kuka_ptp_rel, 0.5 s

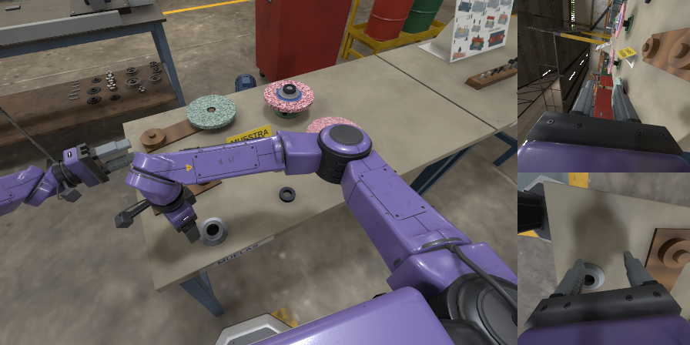R joints 84 7 91 93 48 110 -67, 411 80 37, 0 0 -100, 88 47 0, 70. L joints 111 43 30 79 73 -78 -21, 605 173 135, 25 -97 0, 0 0 -100, 36. Torso joints 711. Base. Head -17 52. Camera 122 -22 570, 58 -18 -79, -29 -96 0

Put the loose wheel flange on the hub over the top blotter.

R: PTP_REL {A1 0.23, A2 11.23, A3 -0.12, A4 12.80, A5 0.33, A6 0.08, A7 1.53}
L: PTP_REL {A1 -0.01, A2 0.04, A3 0.00, A4 -0.01, A5 0.00, A6 -0.05, A7 0.03}
